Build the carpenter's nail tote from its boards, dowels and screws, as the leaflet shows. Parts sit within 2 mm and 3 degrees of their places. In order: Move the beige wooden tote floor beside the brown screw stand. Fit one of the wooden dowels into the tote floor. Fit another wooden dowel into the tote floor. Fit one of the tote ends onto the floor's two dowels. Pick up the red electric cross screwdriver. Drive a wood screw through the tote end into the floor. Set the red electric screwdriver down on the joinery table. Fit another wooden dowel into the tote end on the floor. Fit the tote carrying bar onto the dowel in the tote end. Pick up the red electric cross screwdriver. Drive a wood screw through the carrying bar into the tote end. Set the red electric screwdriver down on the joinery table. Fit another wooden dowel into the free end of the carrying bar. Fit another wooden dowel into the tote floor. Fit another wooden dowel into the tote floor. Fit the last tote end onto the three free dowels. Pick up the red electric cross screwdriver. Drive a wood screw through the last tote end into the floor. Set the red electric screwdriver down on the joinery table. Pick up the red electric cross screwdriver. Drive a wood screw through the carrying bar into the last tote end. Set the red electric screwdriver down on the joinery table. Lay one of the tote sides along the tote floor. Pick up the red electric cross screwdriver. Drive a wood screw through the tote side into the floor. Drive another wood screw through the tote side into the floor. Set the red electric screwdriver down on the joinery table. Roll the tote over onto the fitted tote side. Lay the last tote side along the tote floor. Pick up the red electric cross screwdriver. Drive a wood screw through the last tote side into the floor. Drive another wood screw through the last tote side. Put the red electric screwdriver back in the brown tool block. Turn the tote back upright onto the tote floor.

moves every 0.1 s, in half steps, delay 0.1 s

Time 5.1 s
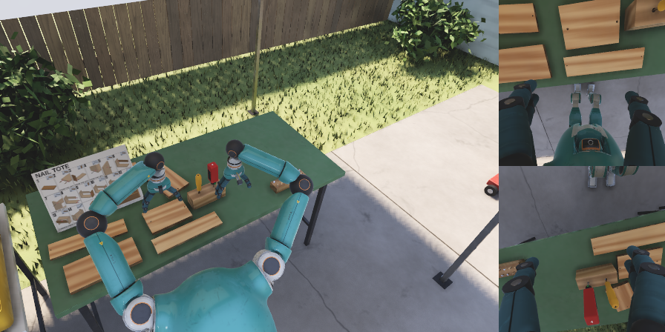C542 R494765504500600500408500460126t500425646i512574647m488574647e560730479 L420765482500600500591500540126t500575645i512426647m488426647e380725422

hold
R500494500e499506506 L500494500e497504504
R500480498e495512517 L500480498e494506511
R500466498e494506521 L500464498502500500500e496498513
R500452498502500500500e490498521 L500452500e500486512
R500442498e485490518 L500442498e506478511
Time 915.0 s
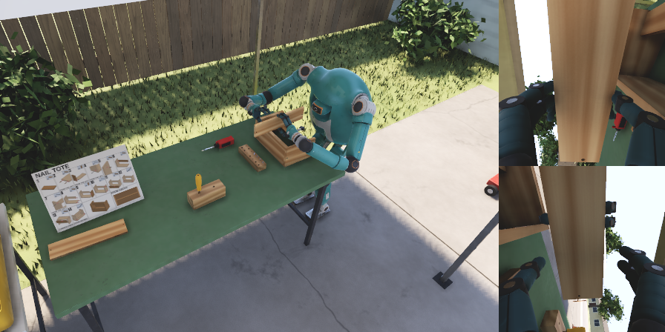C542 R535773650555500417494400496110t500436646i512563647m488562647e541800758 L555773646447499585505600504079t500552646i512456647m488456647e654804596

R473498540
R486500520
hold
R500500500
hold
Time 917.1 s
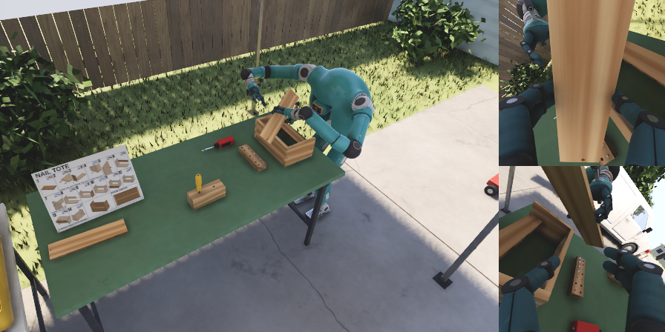C542 R528766688540533415440439448065t500459646i512541647m488540647e541771799 L554766650456561566579561495079t500552646i512456647m488456647e639760580

R499516540526512478500 L499500508487484469500
R499522542526512478500e515454533 L497504508487482471500
R499528544528510478500 L498508510486480473500
R498532546528510478500 L498510510484478473500
R497536544526510478500 L499510508484478473500
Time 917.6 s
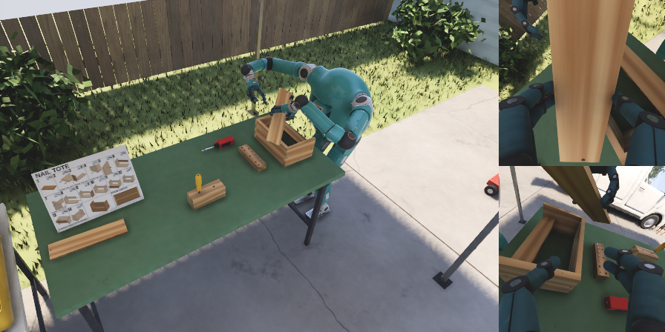C542 R528773699540546421425467443065t500459646i512541647m488540647e545760808 L554768652466579551593537504079t500552646i512456647m488456647e629749584

R497538542526510478500 L499510508484478473500
R499536542528512478500 L499512506484478475500
R500532538526510480500 L499514508484478477500
R499528530519508483500 L499518508484478477500
R499516518512504492500 L496522510481476479500
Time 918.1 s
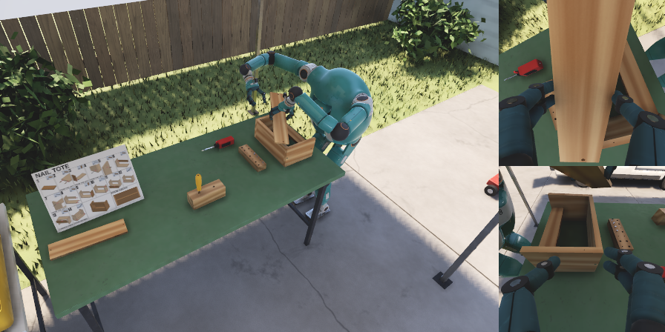C542 R527782710542556429415496447065t500459646i512541647m488540647e548754811 L554771654478592532597516520079t500552646i512456647m488456647e620741590

L496524510479476480500
L499526508479474482500
R500500498500500500500 L499526508481474482500e468478533
L499526508481474482500
L499528508481476482500
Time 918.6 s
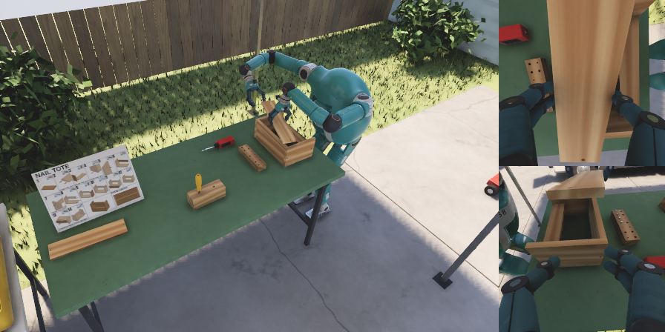C542 R527784712543558430415500448065t500459646i512541647m488540647e548753811 L553779655491599511591504541079t500551646i512456647m488456647e610736599

L499532508484482487500
L499538506490488490500
L500538502
R500500500 L500536500
L500524500
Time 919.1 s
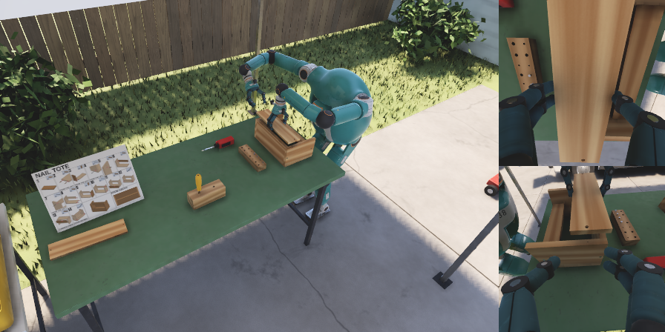C542 R527784712543558430415500448065t500459646i512541647m488540647e548753812 L553788656500600500585500552079t500551646i512456647m488456647e606739604

hold
hold
hold
L502510498500498500500
L502520498
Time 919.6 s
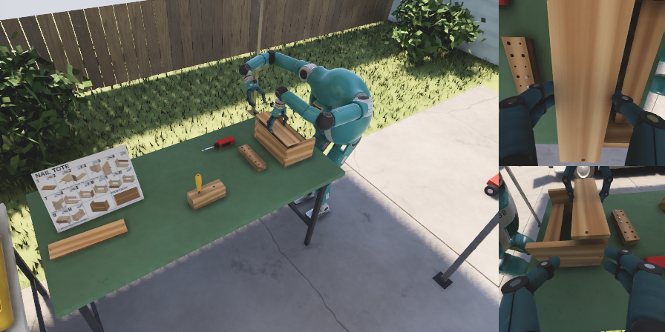C542 R527784712543558430415500448065t500459646i512541647m488540647e548753812 L553791656499600500585501552079t500551646i512456647m488456647e606740604

L500522498500498498500
L500518500
L500516500
L500512500
L500506500
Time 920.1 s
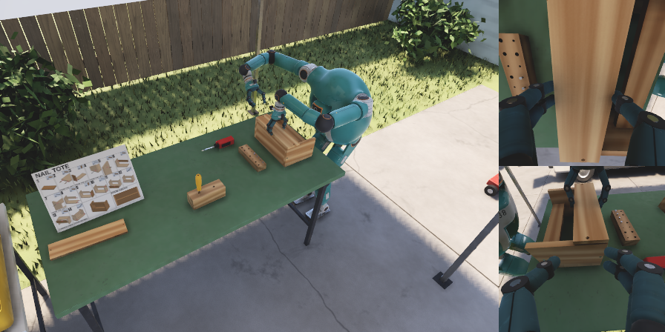C542 R527784712543558430415500448065t500459646i512541647m488540647e548753812 L553796656500600500585500553079t500551646i512456647m488456647e606742603

L500506500
hold
hold
L500500500
L500494500
L500494502
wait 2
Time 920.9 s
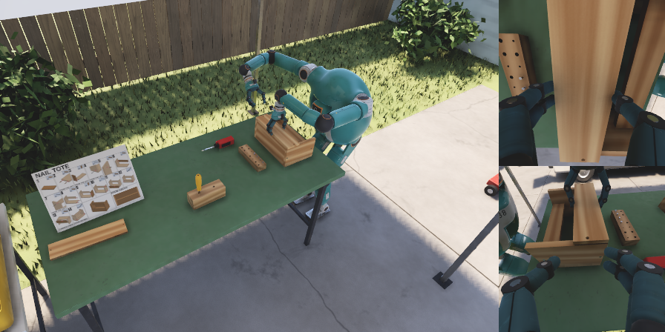C542 R527784712543558430415500448065t500459646i512541647m488540647e548753812 L553795656500600500585500553079t500551646i512456647m488456647e606742604

L500500500
L500502500
L500504500
hold
hold
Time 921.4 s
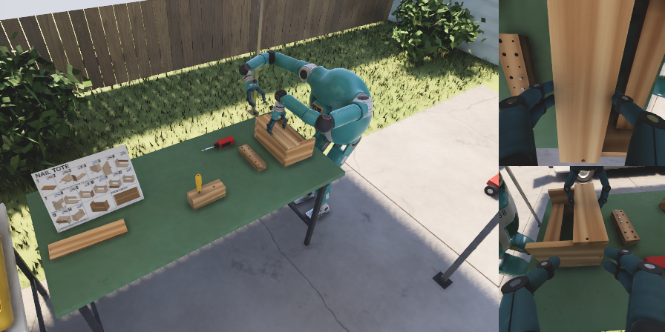C542 R527784712543558430415500448065t500459646i512541647m488540647e548753812 L553796656500600500585500553080t500553646i512455647m488455647e606742604

L500502500t500480499i500516499m500517498
Lt500493500i500506500m500506500
Lt500501500i500499500m500499500
Lt500502500i500498500m500498500
Lt500503500i500497500m500497500
Lt500503500i500496500m500496500
Lt500510500i500487500m500486500
Li500486500m500486500
Lt500506500
hold
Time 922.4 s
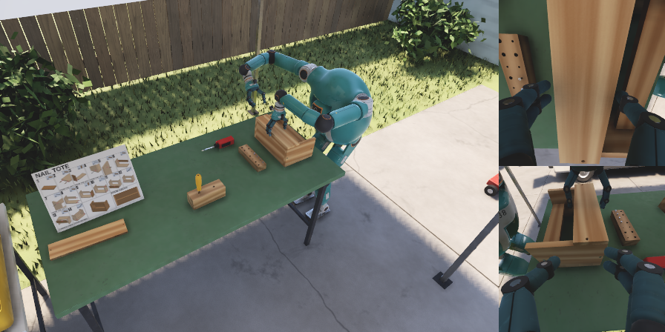C542 R527784712543558430415500448065t500459646i512541647m488540647e548753812 L553796656500600500585500553105t500563646i512441647m488441647e606743604

hold
Lm500499500
hold
hold
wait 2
R488506488501490508500
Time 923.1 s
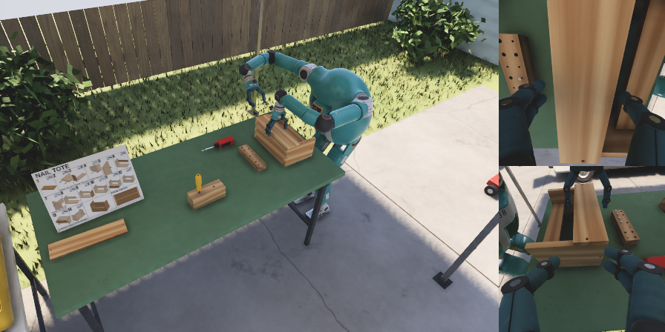C542 R527784712543558430415500448065t500459646i512541647m488540647e548753812 L553796656500600500585500553108t500564646i512439647m488438647e606743604

R474512475503482517500
R465514466505476521500
R462516463506474523500
R462518463506472523500
R462518463506472525500
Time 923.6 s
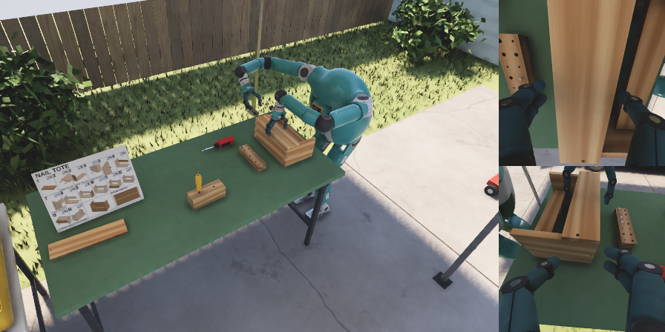C542 R520787704545567441427489432065t500459646i512541647m488540647e537761796 L553796656500600500585500553108t500564646i512439647m488438647e606743604

R462518463506474525500
R462516463506474525500
R464516463506472525500
R464516463506472525500
R462518463506474525500
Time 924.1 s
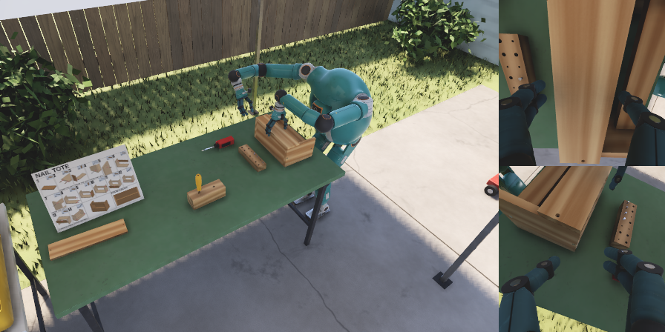C542 R509792695541580456452478415065t500459646i512541647m488540647e528764777 L553796656500600500585500553108t500564646i512439647m488438647e606743604

R462518463506474525500
R464518463506474525500
R464516463506474525500
R464518463506472525500
R464518463506472525500
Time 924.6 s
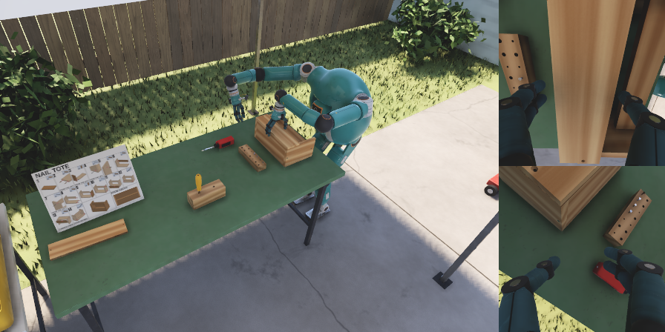C542 R499797685531590469480475405065t500459646i512541647m488540647e525762759 L553796656500600500585500553108t500564646i512439647m488438647e606743604

R464518463506474523500
R464516463506474525500
R464516463506472525500
R464518463506472525500
R464518463506474525500
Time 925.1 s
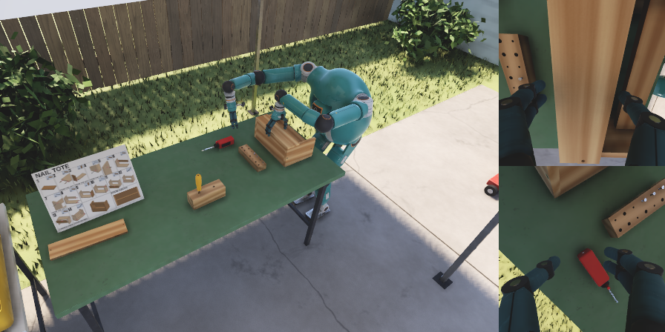C542 R489802675516597481511479403065t500459646i512541647m488540647e525759743 L553796656500600500585500553108t500564646i512439647m488438647e606743604

R464518463506474525500
R463518465506472525500
R463518465504472525500
R464518463504472525500
R465518466506474525500
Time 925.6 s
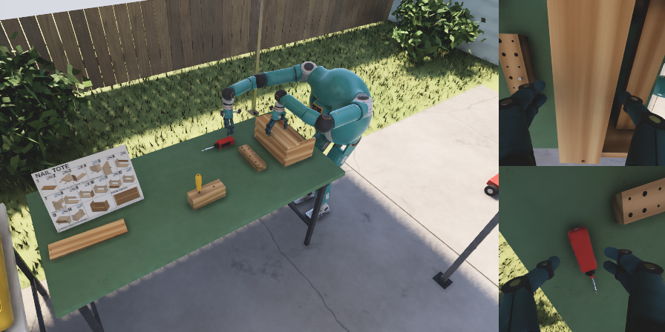C542 R478807665497599487539489409065t500459646i512541647m488540647e527757730 L553796656500600500585500553108t500564646i512439647m488438647e606743604

R469516468504476523500
R472514473503480519500
R482508485502488513500
R495502495
hold
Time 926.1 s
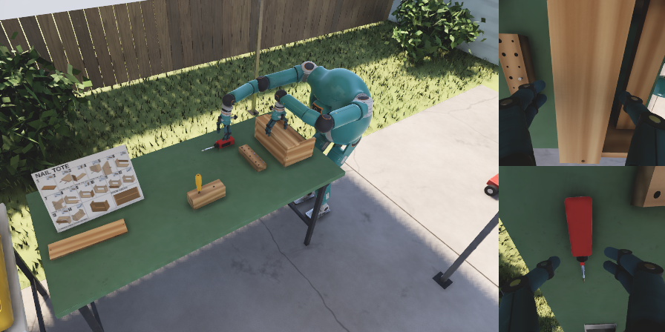C542 R471810659483598489555500417065t500459646i512541647m488540647e529757723 L553796656500600500585500553108t500564646i512439647m488438647e606743604

hold
hold
R500516500
R502532500
R502544498502502500500e505512493
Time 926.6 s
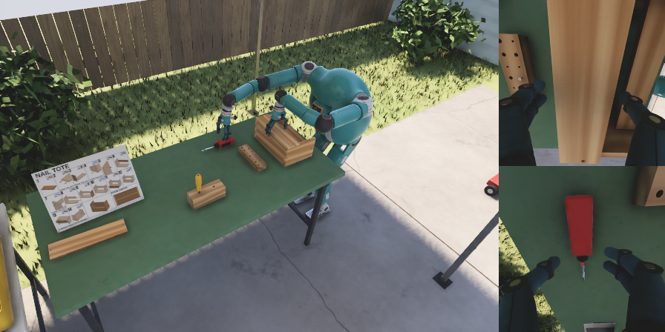C542 R472813659483598489555500417065t500459646i512541647m488540647e530759723 L553796656500600500585500553108t500564646i512439647m488438647e606743604

R500544498
R500540500
R502540500
R500536500
R500530500
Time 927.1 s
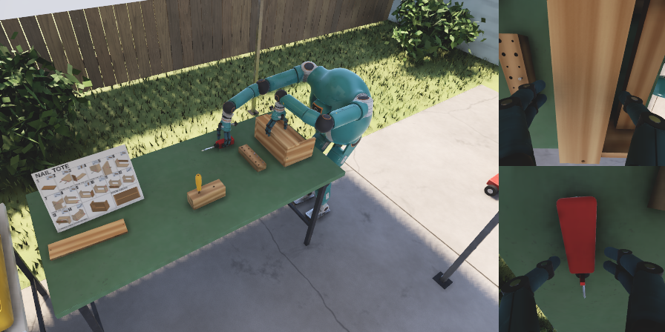C542 R472824659483598489554500416065t500459646i512541647m488540647e531763721 L553796656500600500585500553108t500564646i512439647m488438647e606742604

R500516500
hold
R500500500
hold
Rt500504500i500496500m500496500
Rt500512500i500488500m500488500
Rt500512500i500488500m500488500
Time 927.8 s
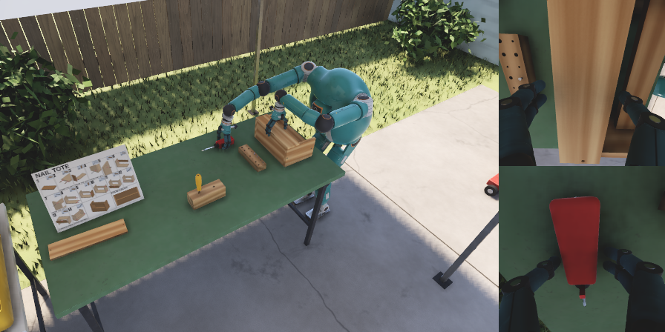C542 R472827658483598489554500416058t500462646i512537647m488537647e532764720 L553796656500600500585500553108t500564646i512439647m488438647e606742604

Rt500512500i500488500m500488500
Rt500513500i500488500m500488500
Rt500502500i500499500m500499500
Rt500512496i500493498m500492498
Rt500528488i500481493m500480493
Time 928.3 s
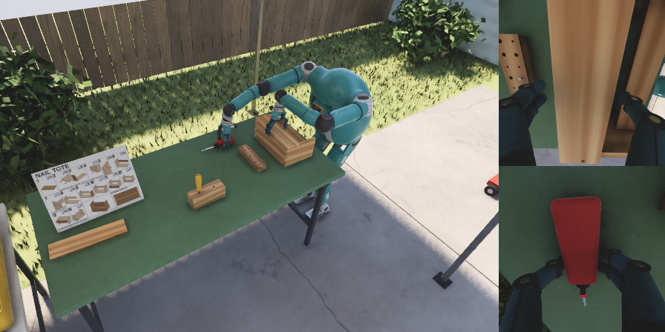C542 R472827659483598489554500416039t500472646i512527647m488527647e532764721 L553796656500600500585500553108t500564646i512439647m488438647e606742604

Rt500540478i500470487m500469487
Rm500469487
Rt500540478i500467487m500466486
hold
Rt500539479
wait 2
R500480500
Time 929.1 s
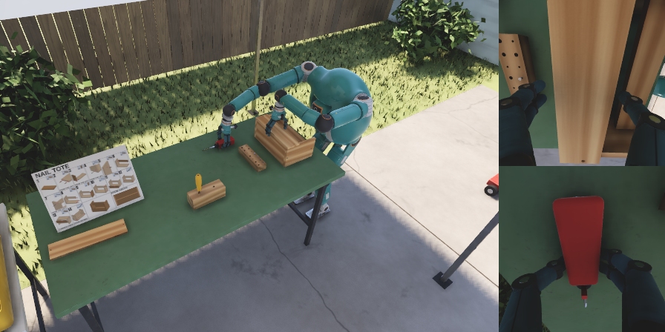C542 R472827659483598489554500416035t500475645i512527646m488527647e532764720 L553796656500600500585500553108t500564646i512439647m488438647e606742604

R500462500
R500448500
R502444498498500498500
R507442495493506495500 L500500500
R515448492488514490500
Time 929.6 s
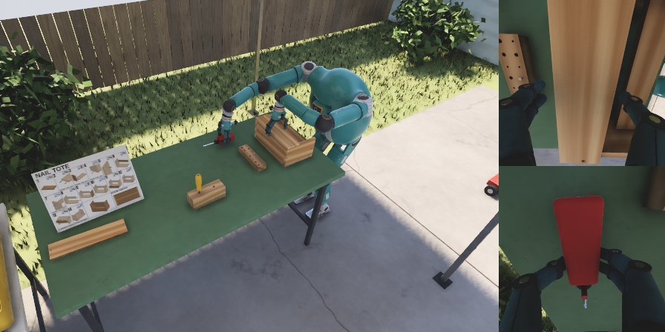C542 R472816658484598488554499416035t500475645i512527646m488527647e530759723 L553796656500600500585500553108t500564646i512439647m488438647e606742604

R522452490484522485500
R524454488481524482500
R527454486479524482500
R527456486479526482500
R529456487478526484500
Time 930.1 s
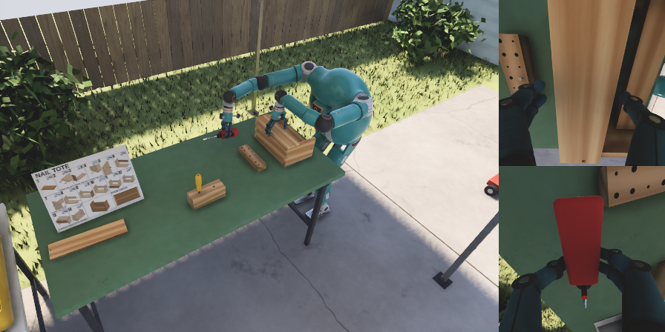C542 R479803655494596474534478409035t500475645i512527646m488527647e527757730 L553796656500600500585500553108t500564646i512439647m488438647e606742604

R529458487479524482500
R527460486479524480500e493498527
R527462484481524479500
R527466486484522477500
R527468486482522475500
